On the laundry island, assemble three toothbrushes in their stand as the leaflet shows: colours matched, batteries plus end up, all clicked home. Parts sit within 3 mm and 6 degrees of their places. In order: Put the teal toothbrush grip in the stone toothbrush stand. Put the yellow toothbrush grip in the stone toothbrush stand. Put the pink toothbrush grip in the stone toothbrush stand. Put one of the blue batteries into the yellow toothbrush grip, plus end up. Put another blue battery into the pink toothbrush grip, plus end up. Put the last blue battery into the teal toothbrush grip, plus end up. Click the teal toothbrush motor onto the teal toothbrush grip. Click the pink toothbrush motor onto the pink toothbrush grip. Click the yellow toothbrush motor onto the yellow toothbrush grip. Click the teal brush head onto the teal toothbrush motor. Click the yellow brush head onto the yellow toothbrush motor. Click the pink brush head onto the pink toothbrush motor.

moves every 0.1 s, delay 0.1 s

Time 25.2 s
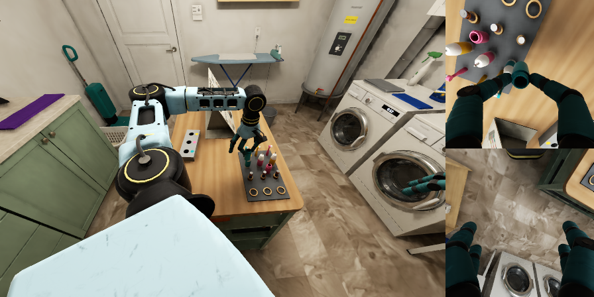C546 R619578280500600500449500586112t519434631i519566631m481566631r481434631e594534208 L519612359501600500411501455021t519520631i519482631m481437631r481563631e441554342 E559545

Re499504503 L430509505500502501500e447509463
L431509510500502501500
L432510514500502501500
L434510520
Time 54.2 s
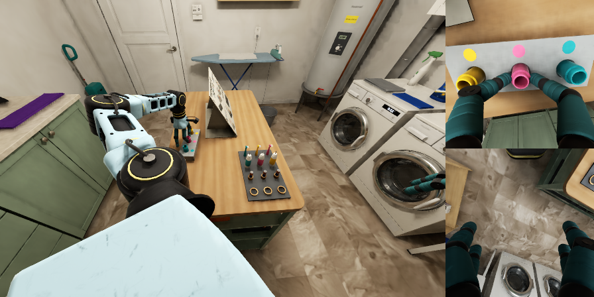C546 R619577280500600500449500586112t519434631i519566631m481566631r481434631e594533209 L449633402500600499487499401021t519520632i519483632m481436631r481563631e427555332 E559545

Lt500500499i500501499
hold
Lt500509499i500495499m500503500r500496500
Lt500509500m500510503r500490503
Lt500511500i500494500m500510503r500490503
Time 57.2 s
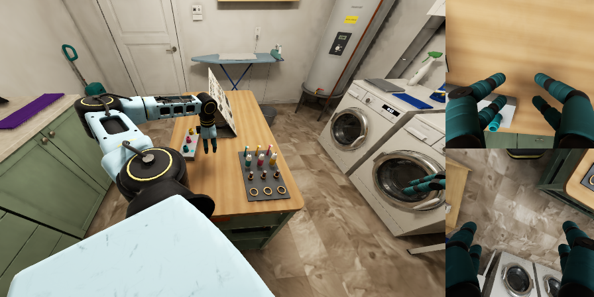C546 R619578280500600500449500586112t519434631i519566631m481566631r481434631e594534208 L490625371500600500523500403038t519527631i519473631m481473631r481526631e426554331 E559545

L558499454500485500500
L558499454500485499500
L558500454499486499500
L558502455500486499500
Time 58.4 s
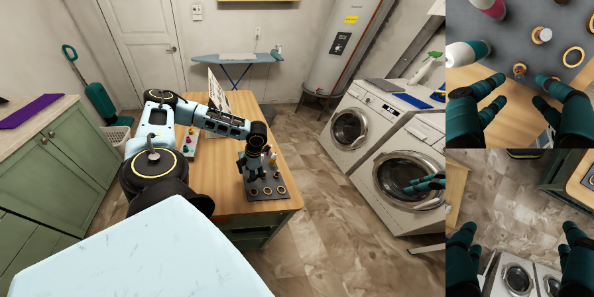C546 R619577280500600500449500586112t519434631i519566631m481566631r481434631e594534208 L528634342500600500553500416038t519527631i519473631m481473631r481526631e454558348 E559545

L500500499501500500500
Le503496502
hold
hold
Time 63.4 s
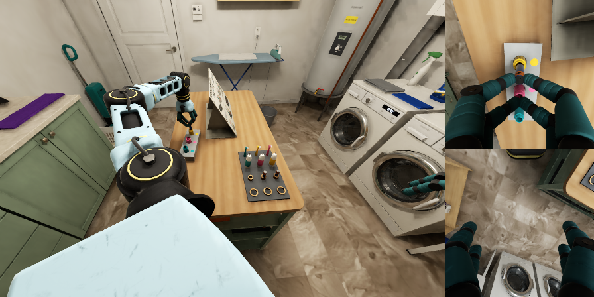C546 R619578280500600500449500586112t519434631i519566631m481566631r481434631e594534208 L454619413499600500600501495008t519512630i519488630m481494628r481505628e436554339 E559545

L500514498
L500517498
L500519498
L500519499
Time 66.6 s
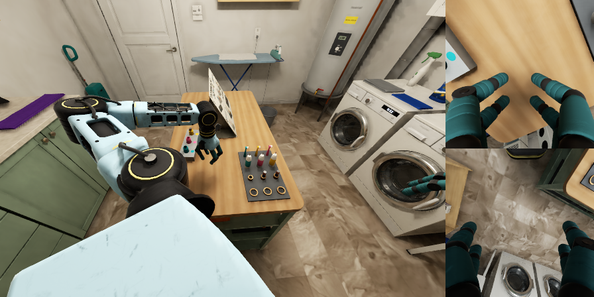C546 R619578280500600500449500586112t519434631i519566631m481566631r481434631e594534209 L490624355499600501583501445030t519523631i519477631m481477631r481523631e421553326 E559545

L562501474499516499500
L564500480499515499500
L565500484499515499500
L566500487500514499500
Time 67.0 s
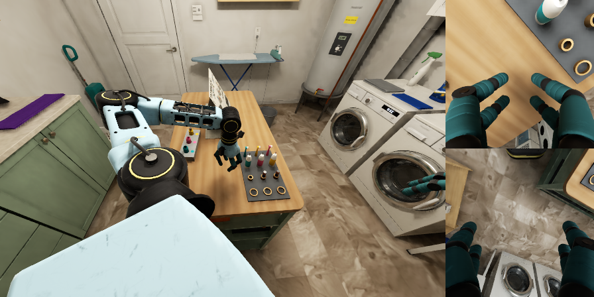C546 R619578280500600500449500586112t519434631i519566631m481566631r481434631e594534208 L511625348499600500572501431030t519523631i519477631m481477631r481523631e437555340 E559545

L566502488500514499500
L565504489500514499500
L562508490500513499500
L552515491500511499500
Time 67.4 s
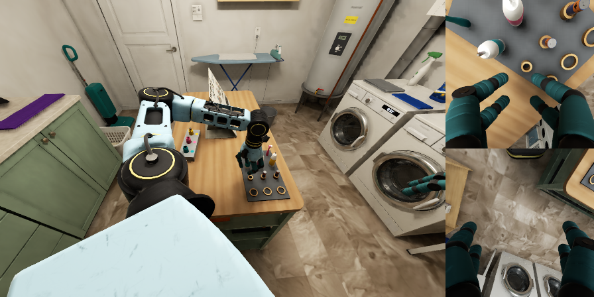C546 R619578280500600500449500586112t519434631i519566631m481566631r481434631e594534208 L532626345499600500560500420030t519523631i519477631m481477631r481523631e457557349 E559545

L539522493501508499500
L522524495501505499500
L509521498
L502513499
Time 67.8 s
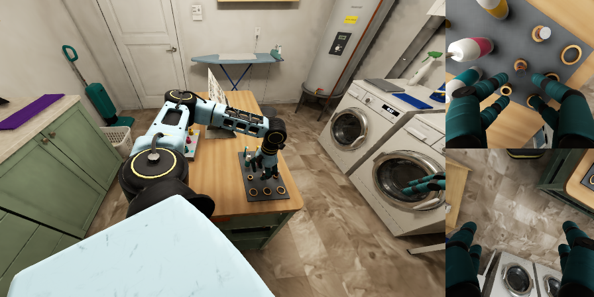C546 R619578280500600500449500586112t519434631i519566631m481566631r481434631e594534208 L542633343499600500554501416030t519523631i519477631m481477631r481523631e468561350 E559545

hold
L500501499500500499500
L500500499
hold
hold
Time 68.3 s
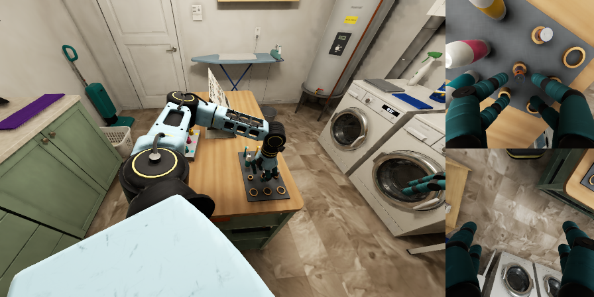C546 R619578280500600500449500586112t519434631i519566631m481566631r481434631e594534208 L543635343500600500554500416030t519523631i519477631m481477631r481523631e468561350 E559545

Lt500488500i500512500m500512500r500488500
L500499499500499500500t500495498i500507498m500507498r500494498
Lt500496500i500504500m500504500r500496500
L500499499500500500500t500495500i500505500m500505500r500495500
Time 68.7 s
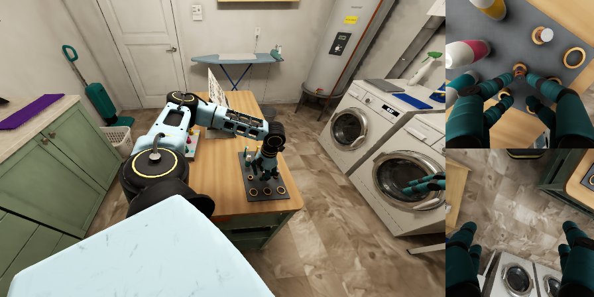C546 R619578280500600500449500586112t519434631i519566631m481566631r481434631e594534208 L543635343500600500555500416016t519516630i519484630m481484631r481516630e469561350 E559545

L499498499t500497501i500504501m500504501r500497501
L499496499t500495500i500505500m500505500r500496500
L499490499t500496498i500506498m500505498r500495498
L496483499t500491495i500513493m500512494r500488494
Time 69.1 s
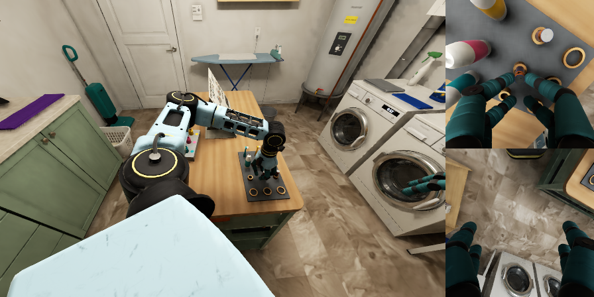C546 R619578280500600500449500586112t519434631i519566631m481566631r481434631e594534208 L542634343500600500554500416011t518513631i519486632m481489631r481512631e468561350 E559545

L482479503500501500500t500489494i500518491m500515492r500484492
L464478508500502500500i500516492m500511494r500489494
L447481513500503500500t500488495i500519491m500512494r500488494
L437484516500503500500t500487495i500522489m500514493r500486493
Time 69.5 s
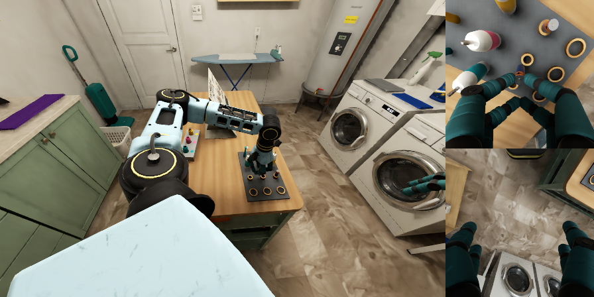C546 R619578280500600500449500586112t519434631i519566631m481566631r481434631e594534208 L533627346501600500553500415008t518512630i519487631m481495628r481506628e457558349 E559545

L433487516500503501500t500486494m500514492r500485492
L432489517500503501500i500523488m500514492e439492472
Re499504503 L433490519500503501500e443496468
L434490522500503501500i500522489r500486493
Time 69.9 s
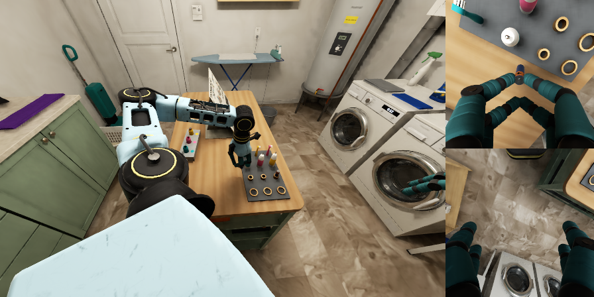C546 R619578280500600500448500586112t519434631i519566631m481566631r481434631e594534208 L512623352501600500550500413008t518511630i519487630m481495628r481506628e437554340 E559545

L435490525500503501500
L436491528500503501500
L437490532500503501500t500487495m500513493r500487493
L439490535500503501500e476499473
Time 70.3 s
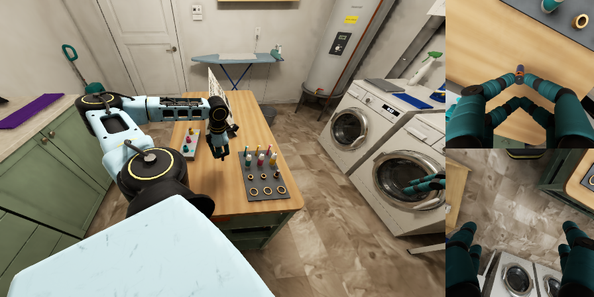C546 R619577280500600500448500586112t519434631i519566631m481566631r481434631e594534208 L491620362501600500547500411008t518511630i519487631m481495628r481506628e423552328 E559545

L442490539500503501500e483500479
L445490542500503501500t500488495i500521490e489501486
L447490544500503501500i500520490m500512494r500488494e495502494
L449490547501503501500
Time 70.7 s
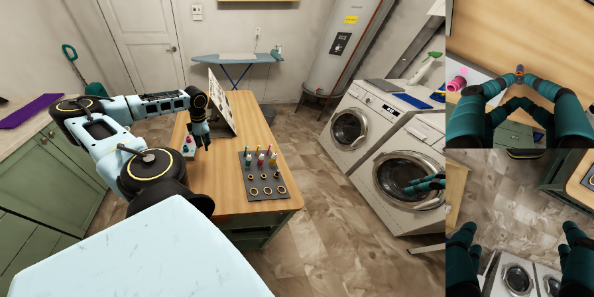C546 R619577280500600500449500586112t519434631i519566631m481566631r481434631e594534209 L472616375501600499543499410008t518512630i519487631m481495628r481506628e418553322 E559545

L450491548501503500500t500489495m500511494r500489494
L452494547501503500500i500519491
L457497543501503501500r500489495
L463501537501503501500
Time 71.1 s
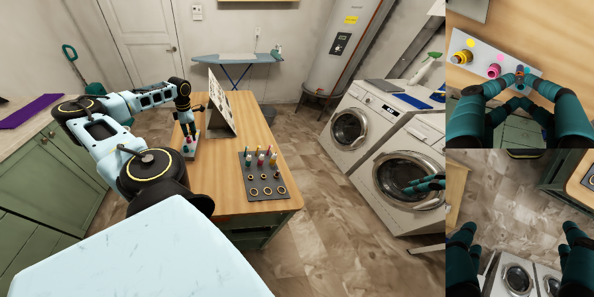C546 R619578280500600500449500586112t519434631i519566631m481566631r481434631e595534208 L457615391501600499540499408008t518512630i519487631m481495628r481506628e420553324 E559545

L474506526
L483509516
L491508508
hold
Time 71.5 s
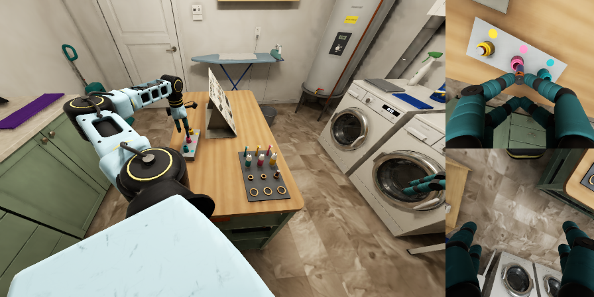C546 R619578280500600500449500586112t519434631i519566631m481566631r481434631e595534208 L450617398501600499539499408008t518512630i519487631m481495628r481506628e422553327 E559545

hold
hold
hold
L501502498501500500500
L501505498
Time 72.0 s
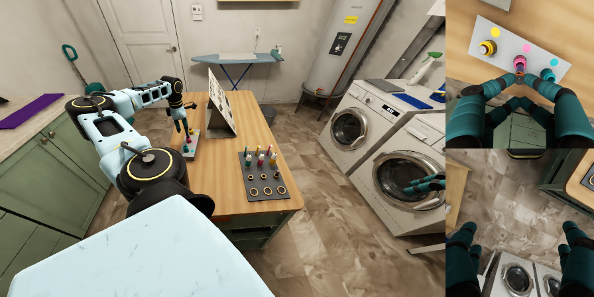C546 R619578280500600500449500586112t519434631i519566631m481566631r481434631e594534208 L449618399500600500539500408008t518512630i519487631m481495628r481506628e422553327 E559545

L501509498
L501511498
L500514498
L500517498
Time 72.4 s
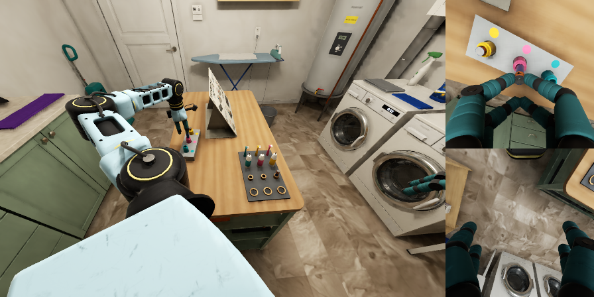C546 R619578280500600500449500586112t519434631i519566631m481566631r481434631e594534208 L450621399500600500539500408008t518512630i519487631m481495628r481506628e422553328 E559545

L500519499
L500519499
L499516499
L499512498
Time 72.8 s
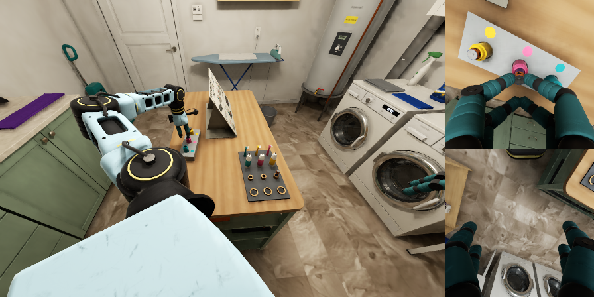C546 R619578280500600500449500586112t519434631i519566631m481566631r481434631e594534208 L450628399500600500539500408008t518512630i519487631m481495628r481506628e424554329 E559545

L499507498
L500503498
Lt500490496m500510495r500490495
hold
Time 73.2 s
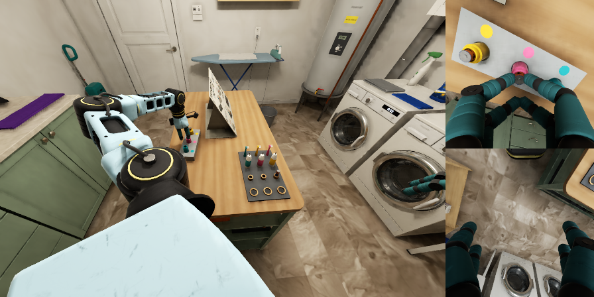C546 R619578280500600500449500586112t519434631i519566631m481566631r481434631e594534208 L450630399500600500539500408008t518512630i519487631m481495628r481506628e424554329 E559545

hold
Lt500495498i500510496m500506497r500494497
L500500499500499500500t500499500i500499500m500501500r500499500
L500499499t500502500i500498500m500498500r500502500
L500497499500500500500t500504500i500496500m500496500r500504500e501503501
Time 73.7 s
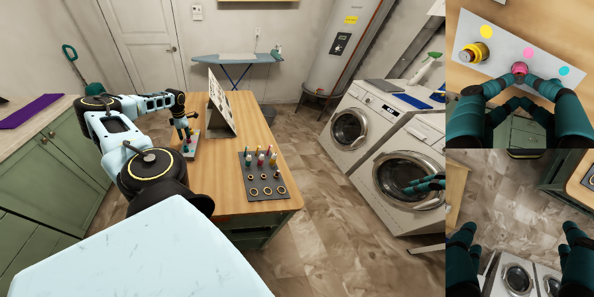C546 R619578280500600500449500586112t519434631i519566631m481566631r481434631e594534208 L450630399500600500539500408011t518512630i519486631m481494629r481507629e424554329 E559545

L500491498t500510500i500491500m500489501r500511501e500502499
L503482497t500510500i500491500m500487502r500512502e498502497
L515473491t500506500i500494500m500489502r500511502
L529469483500499500500i500498500m500493501r500507501
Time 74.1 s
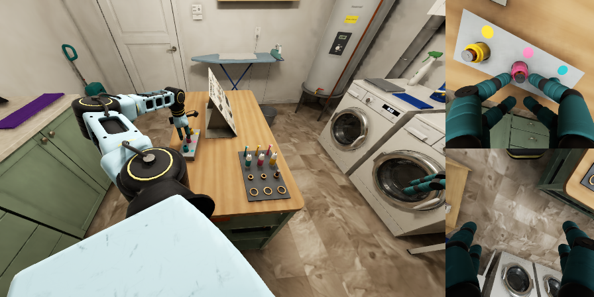C546 R619577280500600500448500586112t519434631i519566631m481566631r481434631e594534208 L450627398500600500539500408028t518522630i519478631m481483630r481517630e423554328 E559545

L544472476500498500500t500500501m500496501
L554479471500497500500m500497501r500503501
L560487469499497500500
L562492468499497500500
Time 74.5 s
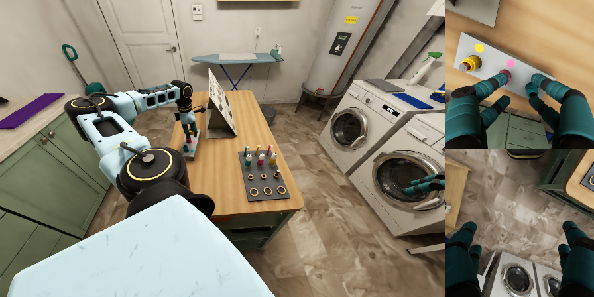C546 R619578280500600500449500586112t519434631i519566631m481566631r481434631e594534208 L465618391500600501541501409030t518523631i519477631m481478631r481522631e422553328 E559545

L563495467499497500500
L563496467
L563496466500497499500
L563496466500497499500
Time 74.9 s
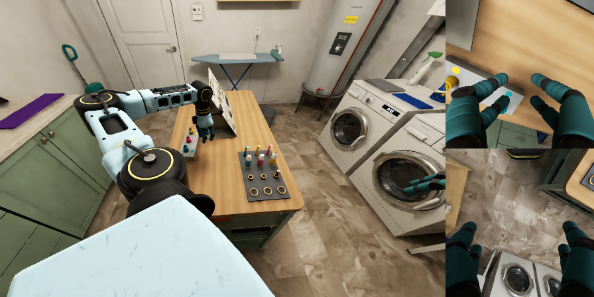C546 R619578280500600500449500586112t519434631i519566631m481566631r481434631e594534208 L485617381499600501544501410030t518523631i519477631m481477631r481523631e427553333 E559545

L563496466499497499500
L562496467499497499500
L562496467
L562496467500497499500
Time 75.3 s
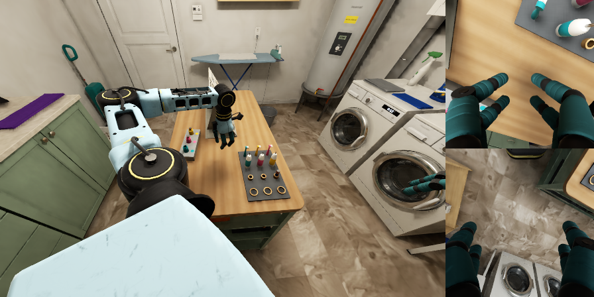C546 R619578280500600500449500586112t519434631i519566631m481566631r481434631e594534208 L506616370500600500547500412030t518523631i519477631m481477631r481523631e438554341 E559545

L562496467500497500500
L562496467500497500500
L563496467500497499500e554502519
L562497467500497499500e557500515
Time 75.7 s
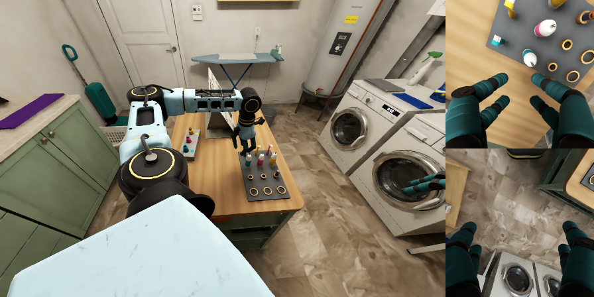C546 R619578280500600500449500586112t519434631i519566631m481566631r481434631e594534208 L527615360499600500550501413030t518523631i519477631m481477631r481523631e454556348 E559545

L562500467e560500511
L560506468500498499500e561501507
L555519471500498499500
L546532475500498499500
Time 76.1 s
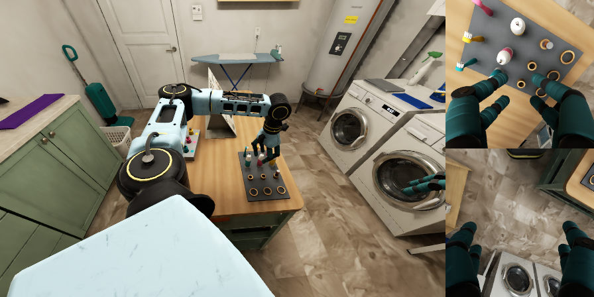C546 R619578280500600500449500586112t519434631i519566631m481566631r481434631e594534208 L547616350499600500552500415030t518523631i519477631m481477631r481523631e473556351 E559545

L531541483
L516543490501499499500
L505537495
L500528498
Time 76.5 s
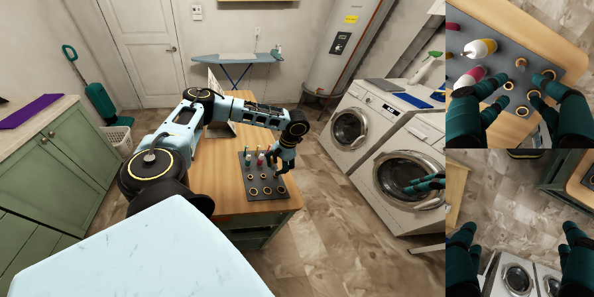C546 R619577280500600500449500586112t519434631i519566631m481566631r481434631e594534208 L557628344499600500554501416030t518523631i519477631m481477631r481523631e483560350 E559545

L499516499
hold
L499502499
hold
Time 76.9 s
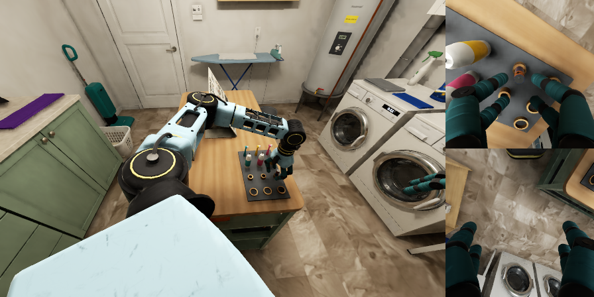C546 R619577280500600500449500586112t519434631i519566631m481566631r481434631e594534208 L558634344500600500554501416030t518523631i519477631m481477631r481523631e483562349 E559545

hold
hold
L499499499500499500500t500488500i500511500m500512500r500488500
hold
Lt500497499i500506500m500506499r500494499
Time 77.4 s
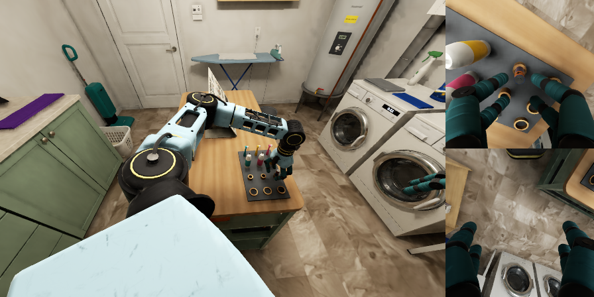C546 R619577280500600500449500586112t519434631i519566631m481566631r481434631e594534208 L558634344500600500554500416020t518517632i519481631m481482632r481518632e483562350 E559545

L499499499500501500500t500494498i500508498m500509497r500491497
L499498499t500489495i500515494m500515493r500485493
L499496499t500484494i500521490m500521490r500479490
L499489499t500485494i500523489m500517491r500483491
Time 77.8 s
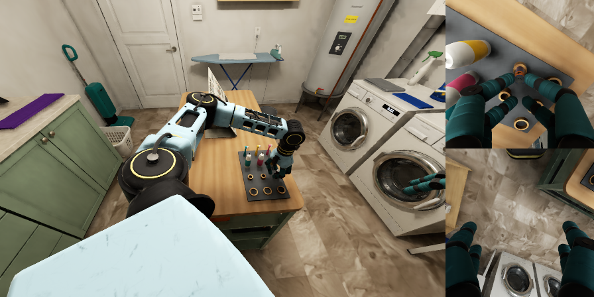C546 R619577280500600500449500586112t519434631i519566631m481566631r481434631e594534208 L557634344500600500554500416009t518512630i519487631m481494628r481506628e483562350 E559545

L495482499t500487494i500522489m500514493r500486493
L478478500t500488495i500520491m500513494r500487494
L459478501t500489495i500519491m500511494r500488494
L441481503500501500500i500518492m500511495r500489495
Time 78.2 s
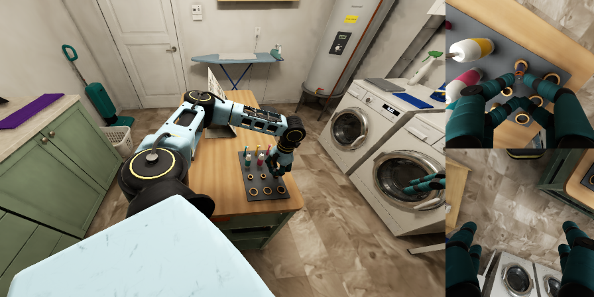C546 R619577280500600500449500586112t519434631i519566631m481566631r481434631e593534208 L554629345500600500554500416008t518511630i519487631m481495628r481506628e476559350 E559545

L432484503t501490496i500517492m500510495r500490495
L428488504500502501500t501491496
L427490504i500516493m500509496r500491496
L427490506499502501500
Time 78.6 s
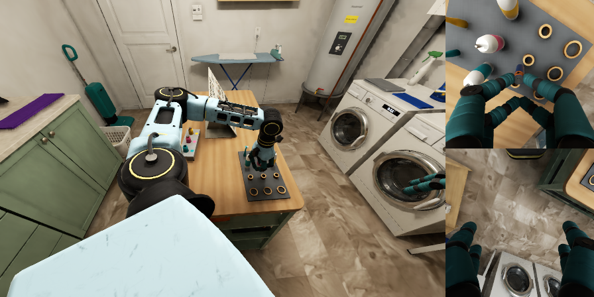C546 R619577280500600500448500586112t519434631i519566631m481566631r481434631e594534208 L533624346501600501552500415008t519511630i519487631m481495628r481506628e453557348 E559545

L427490508
L427490512499502501500
L428491515e441492459
L429490519500502501500e448494456
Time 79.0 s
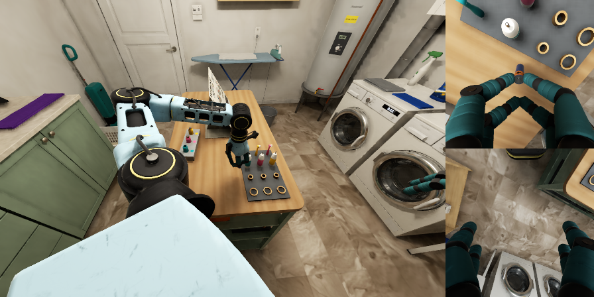C546 R619577280500600500449500586112t519434631i519566631m481566631r481434631e594534208 L509621350501600500551500414009t519511630i519487631m481494629r481506629e431553336 E559545

L431490522e455496455
L432490527500502501500t500491497m500508496e465496459
L433491530e471497462
L435491534r500492496
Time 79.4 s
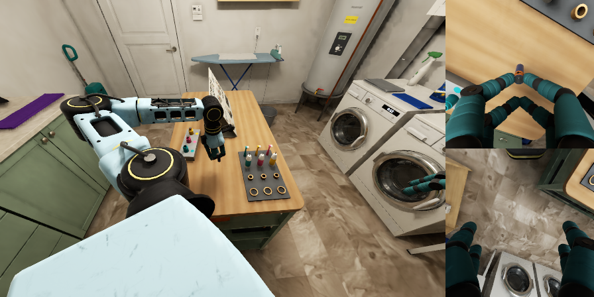C546 R619578280500600500449500586112t519434631i519566631m481566631r481434631e594534209 L487618358501600500549500413009t519511630i519487631m481494629r481506629e417552321 E559545

L436491536500501501500i501515494
L437491538500502501500
L438492537t500492497i501514495m500507497r500493497e494501489
L444497534i501513495m500506497
